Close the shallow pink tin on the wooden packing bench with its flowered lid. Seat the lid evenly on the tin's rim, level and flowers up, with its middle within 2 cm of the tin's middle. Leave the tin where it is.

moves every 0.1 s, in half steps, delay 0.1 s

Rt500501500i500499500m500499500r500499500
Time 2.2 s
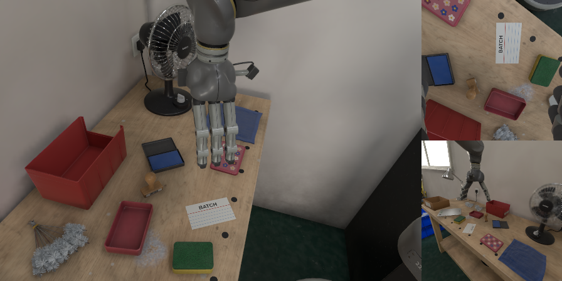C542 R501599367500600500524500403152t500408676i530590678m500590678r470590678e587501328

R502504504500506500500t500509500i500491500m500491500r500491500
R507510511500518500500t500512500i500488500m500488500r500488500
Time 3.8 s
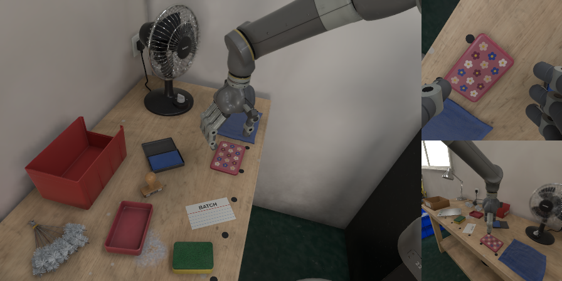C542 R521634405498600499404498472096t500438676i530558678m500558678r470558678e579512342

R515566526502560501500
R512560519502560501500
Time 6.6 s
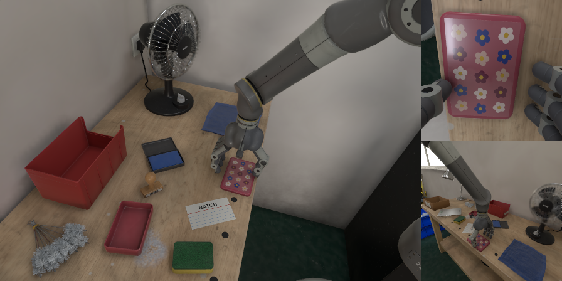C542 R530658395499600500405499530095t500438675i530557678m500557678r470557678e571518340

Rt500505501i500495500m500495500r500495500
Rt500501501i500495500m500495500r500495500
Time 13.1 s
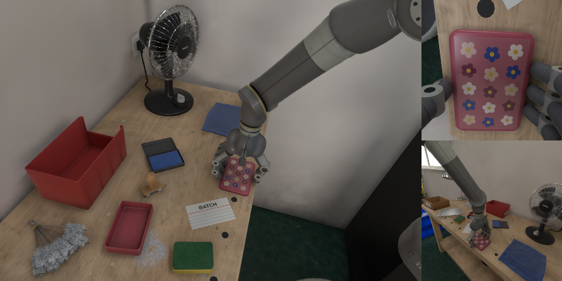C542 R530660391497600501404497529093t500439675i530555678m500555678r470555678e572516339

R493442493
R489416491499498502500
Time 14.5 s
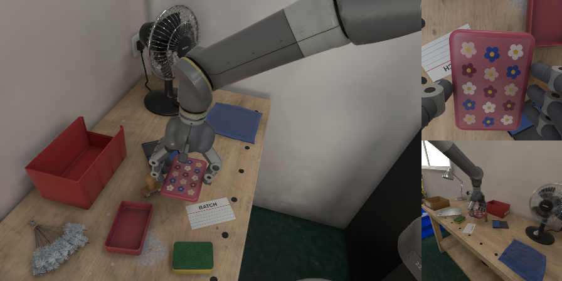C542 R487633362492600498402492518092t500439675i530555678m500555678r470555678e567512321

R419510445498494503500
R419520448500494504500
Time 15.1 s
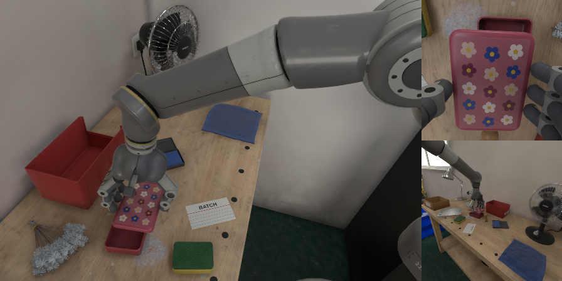C542 R462641345490599497401490511092t500439675i530555678m500555678r470555678e552526316

R491512495501498503500
hold
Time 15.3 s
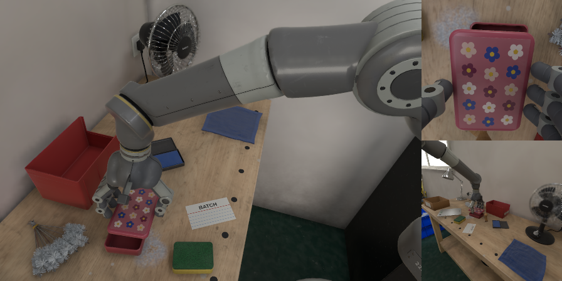C542 R460643344489599497401490511092t500439675i530555678m500555678r470555678e550529315

hold
hold
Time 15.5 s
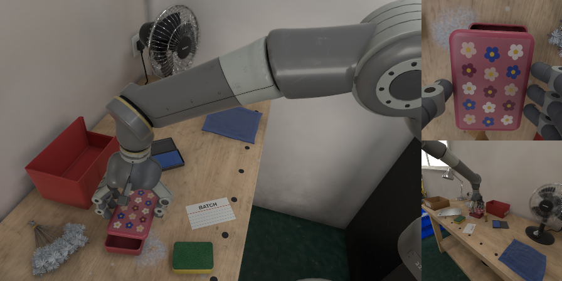C542 R460643344489599497401489510092t500439675i530555678m500555678r470555678e550529316

hold
hold
R493508496
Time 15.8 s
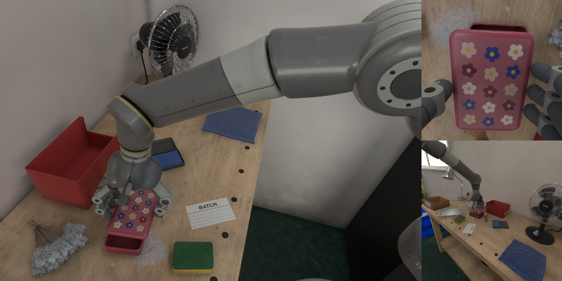C542 R460643344489599497401489510092t500439675i530555678m500555678r470555678e550529316

R487516490498500499500
R487524487
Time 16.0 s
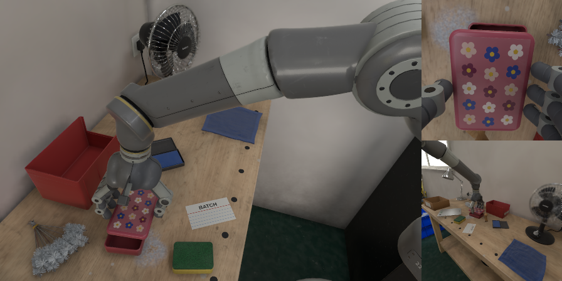C542 R459643344489599497401489510092t500439675i530555678m500555678r470555678e550530316

R491526492
R495524497
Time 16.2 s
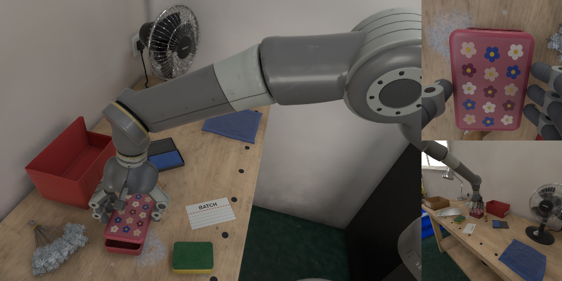C542 R458646342489599496401490510092t500439675i530555678m500555678r470555678e548532316

R498522499
R498516499
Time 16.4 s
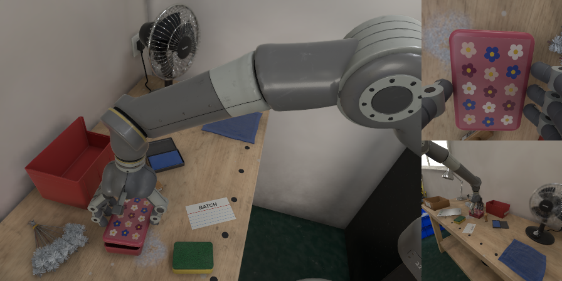C542 R457649342489599496401490510092t500439675i530555678m500555678r470555678e547534316

R498510499
R496506495
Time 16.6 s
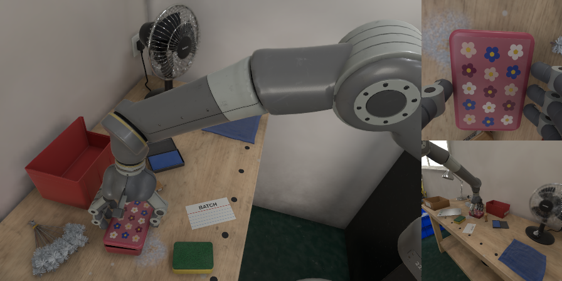C542 R457651342489599496401490510092t500439675i530555678m500555678r470555678e546535316

R493502493501500498500
R493504493503500495500
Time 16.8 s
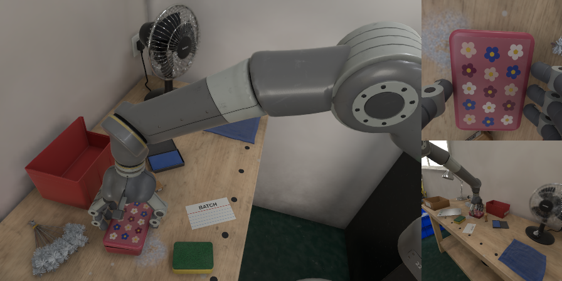C542 R456652341489599496401490510092t500439675i530555678m500555678r470555678e546536316

R495506497505500491500
R497510498505500491500
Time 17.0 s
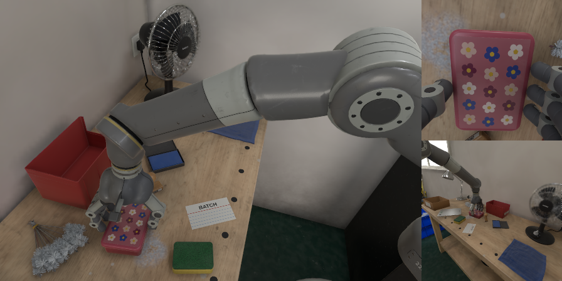C542 R456652340491600497401491510092t500439675i530555678m500555678r470555678e545537315

R497510498505500491500
R498506499
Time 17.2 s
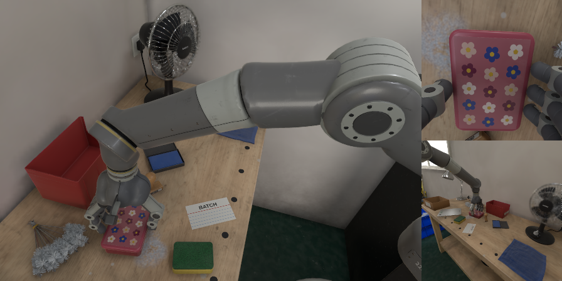C542 R455653340494600499401495510092t500439675i530555678m500555678r470555678e543540313

R499506497501500498500
hold
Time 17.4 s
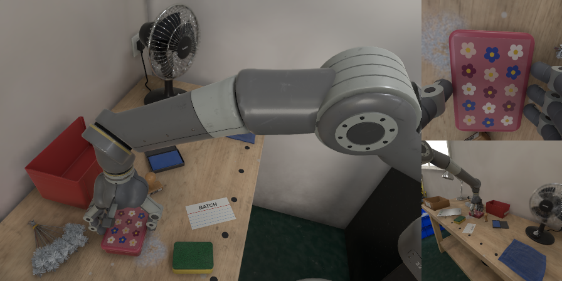C542 R455653340497600501401497510092t500439675i530555678m500555678r470555678e542542312

hold
R500502500t500502500i500499500m500499500r500499500
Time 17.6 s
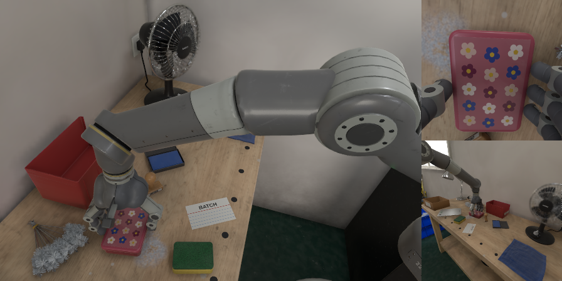C542 R455654340497600501401497510092t500439675i530555678m500555678r470555678e542542312

R500498500t500499500i500500501m500500501r500499500
Rt500498500i500502500m500502500r500502500
R500496500t500497500i500503500m500503500r500503500
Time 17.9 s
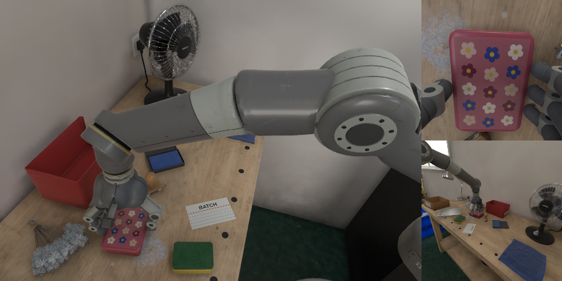C542 R455653340497600501401497510093t500439675i530555678m500555678r470555678e542542312

R500490500t500496500i500504500m500504500r500505500
R500482500t500507501i500496500m500496500r500496500
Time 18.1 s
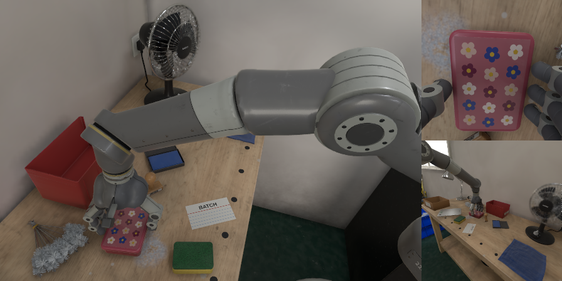C542 R455653340497600501401497510096t500438675i530557678m500557678r470556678e542542312

R502478501t500515501i500488500m500488500r500488500
R503480499499500497500i500489500m500489500r500488500
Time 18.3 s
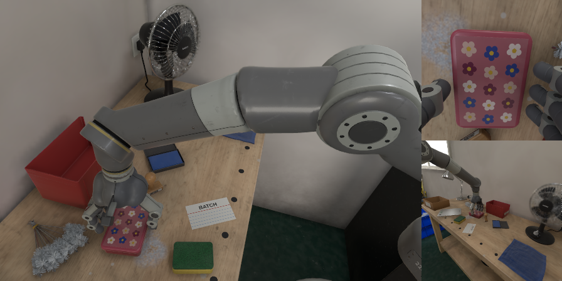C542 R455651340497600501401497510098t500437676i530558678m500558678r470558678e543541312

R503488499t500511500i500488500m500488500r500488500
Rt500510500i500488500m500488500r500488500
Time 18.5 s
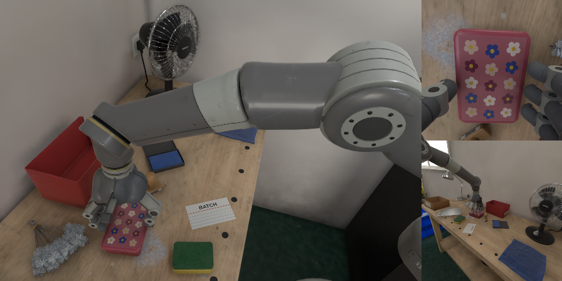C542 R455649340498600500401498510079t500447676i530549678m500549678r470549678e543540312

R500500500498500499500t500511500i500495500m500495500r500495500
Rt500504500i500495500m500495500r500495500
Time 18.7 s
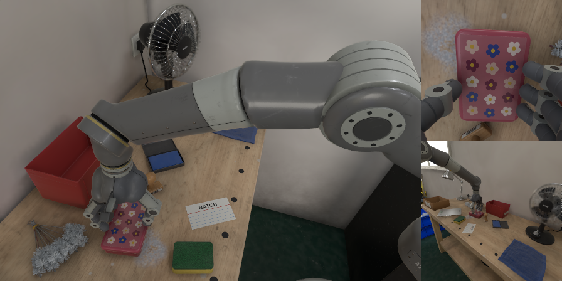C542 R455648340498600500401498510069t500452676i530544678m500544678r470543678e543540312

R500500500t500505500i500497500m500497500r500497500
Rt500502499
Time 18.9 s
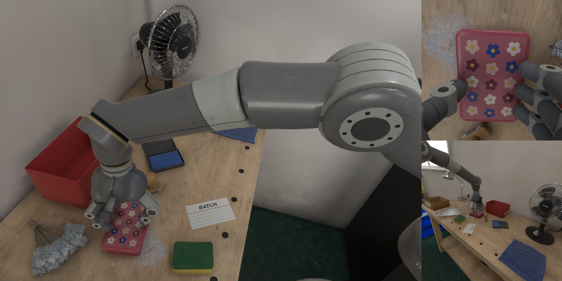C542 R455648340498600500401498510060t500457676i530541678m500541678r470540678e543540312

Rt500503500
R500508500t500504499i500498499m500498499r500498499
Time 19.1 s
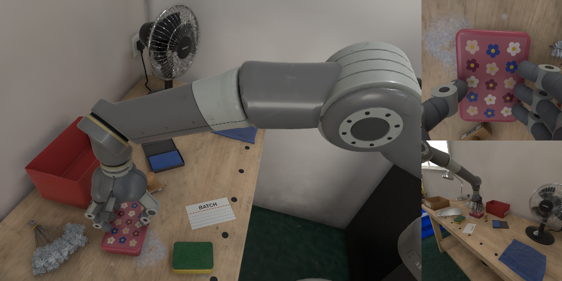C542 R455648340498600500401498510057t500458676i530539679m500539678r470538678e543540312

R500516500502500501500t500501500i500499500m500499500r500499500
R501520498t500501500
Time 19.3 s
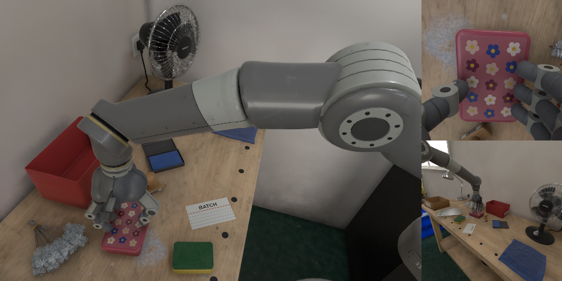C542 R455649340498600500401498510055t500460676i530538678m500538678r470538678e543541312

R501520498
R501528498
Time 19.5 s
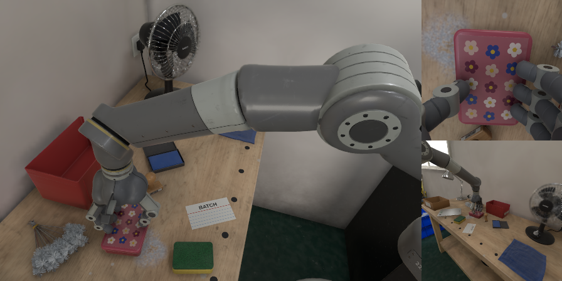C542 R455650340498600501401498510054t500460676i530537678m500537678r470537678e543541312

R501534498
R501542498
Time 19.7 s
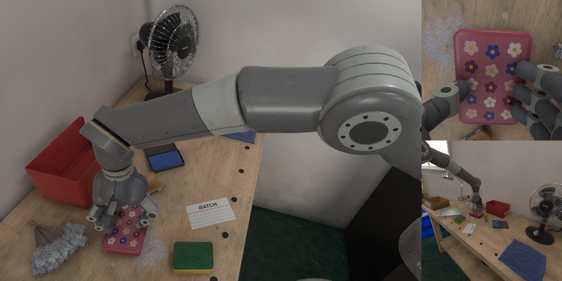C542 R455651340498600501401498510054t500460676i530537678m500537678r470537678e542542312

R501548498
R501548498
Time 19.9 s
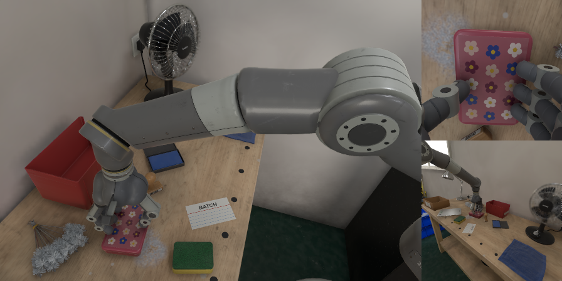C542 R455651340498600500401498510054t500460675i530537678m500537678r470537678e542543312

hold
Rt500501502
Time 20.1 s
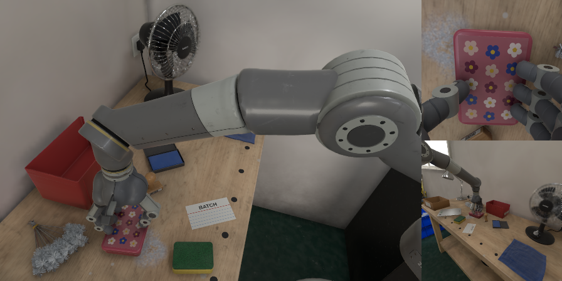C542 R455651340498600500401498510054t500460675i530537678m500537678r470537678e542543313

hold
R501546498r500501500
R501532498
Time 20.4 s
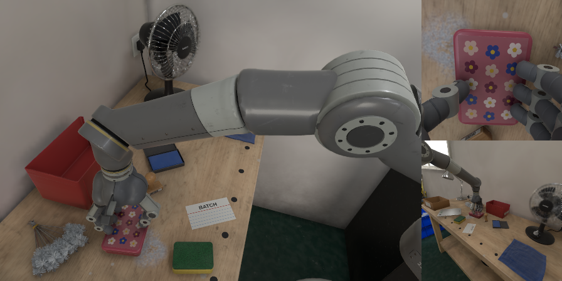C542 R455651340499600500401499510054t500460675i530537678m500537678r470537678e542543312

R501516498
R501498498t500501502
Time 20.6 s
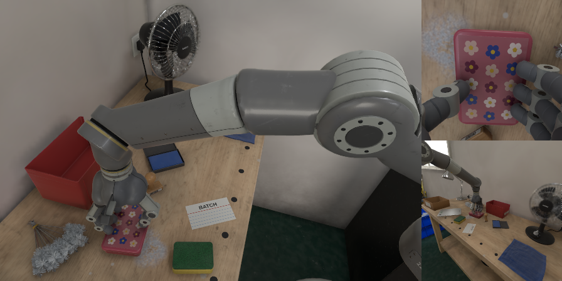C542 R455651340499600500401499510054t500461676i530537678m500537678r470537678e542543312

R501478498
R498454499
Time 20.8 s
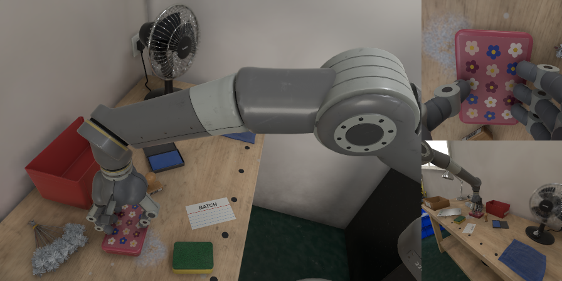C542 R455651340499600500401499510053t500461677i530537678m500537678r470538678e542542312

R500434500t500497499i500503500m500503500r500503500
R500416500t500488499i500511500m500511500r500511500
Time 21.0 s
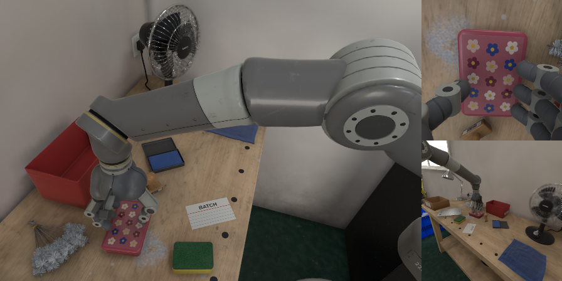C542 R455644340498600500401498510053t500461677i530537678m500537678r470538678e543539312

R500408500t500480499i500519500m500519500r500519500
R500424500t500474499i500525500m500525500r500525500
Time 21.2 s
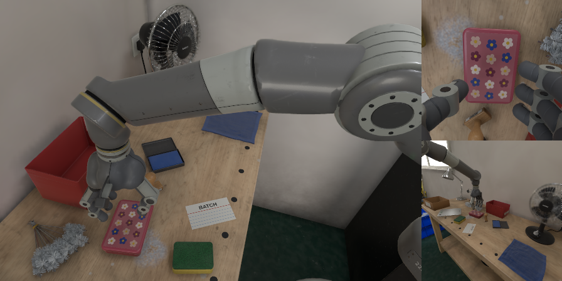C542 R455634340498600500401497510063t500456677i530543679m500543678r470543678e546535311

R500454500t500477499i500522499m500522499r500522500
R500480500
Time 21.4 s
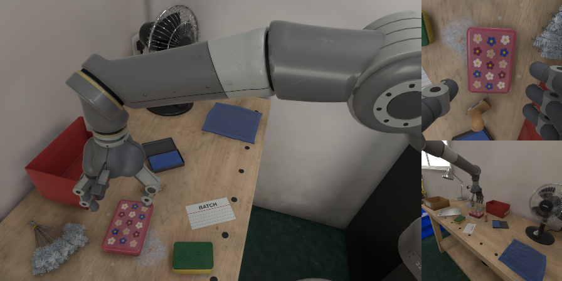C542 R456627340497600500401497510093t500442677i530558679m500558679r470558678e548532311

hold
Rm500503500
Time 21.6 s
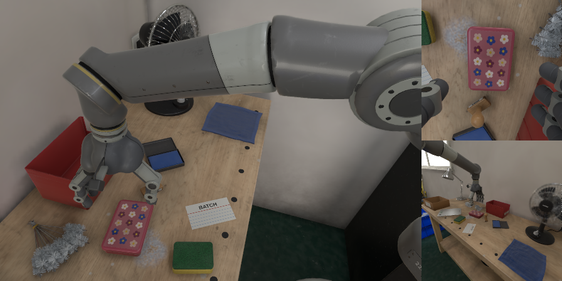C542 R455625340498600500401498510111t500432676i530566678m500566678r470567678e548531311

Rt500498500i500501500
hold
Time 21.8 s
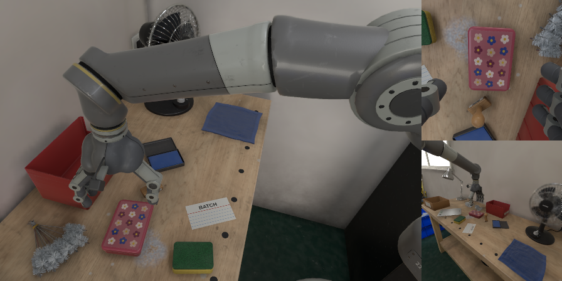C542 R456625340498600500401498510114t500431676i530568678m500568678r470568678e548531311

hold
hold
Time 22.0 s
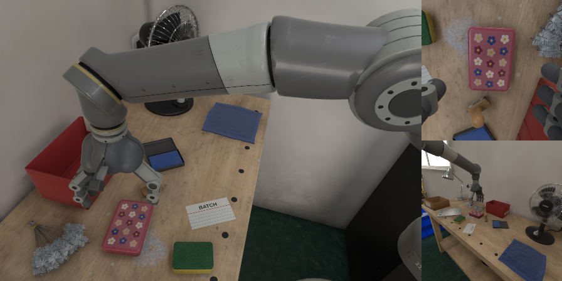C542 R455625340498600500401498510115t500430676i530568678m500569678r470568678e548531311

hold
hold
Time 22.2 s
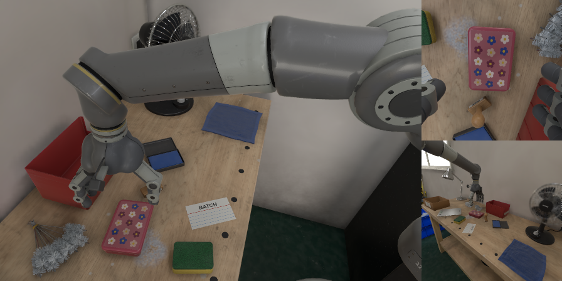C542 R456625340498600500401498510116t500430676i530568678m500569678r470568678e548531311

hold
hold
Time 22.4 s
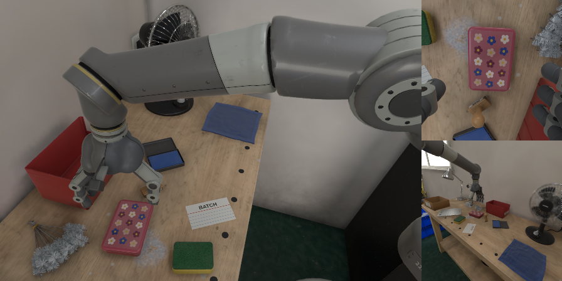C542 R455625340498600500401498510116t500430676i530568678m500569678r470568678e548531311

hold
hold
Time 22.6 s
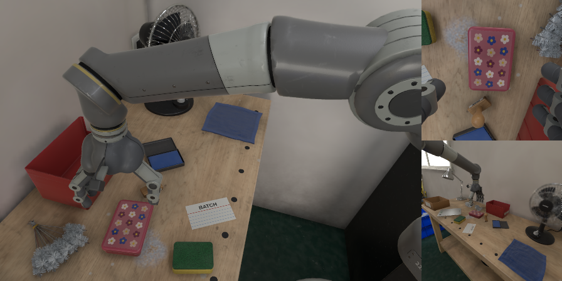C542 R456625340498600500401498510116t500430676i530568678m500569678r470568678e548531311

done
